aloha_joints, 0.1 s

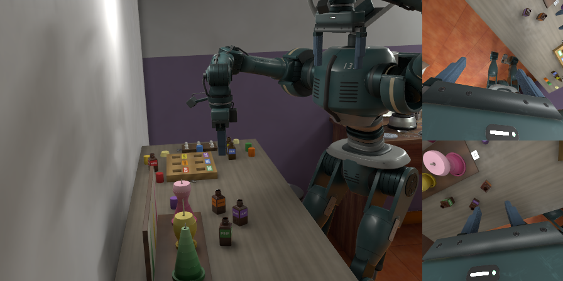R joints 103 9 -103 61 107 -88 -90, 557 -39 191, -1 0 -100, -65 -76 0, 53. L joints 144 42 -108 90 -50 109 -131, 395 223 434, 0 0 -100, 0 -100 0, 110. Torso joints 366. Base. Camera 1283 915 554, -56 -78 -27, -80 59 -4
[2.510, 0.734, -1.887, 1.579, -0.881, 1.902, -2.291, 1.00, 1.803, 0.156, -1.795, 1.059, 1.876, -1.528, -1.566, 0.48, 0.366, 0.000, 0.000, 0.000]

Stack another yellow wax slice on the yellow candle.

[2.510, 0.733, -1.887, 1.579, -0.881, 1.902, -2.290, 1.00, 1.801, 0.282, -1.797, 1.196, 1.848, -1.509, -1.535, 0.46, 0.366, 0.000, 0.000, 0.000]
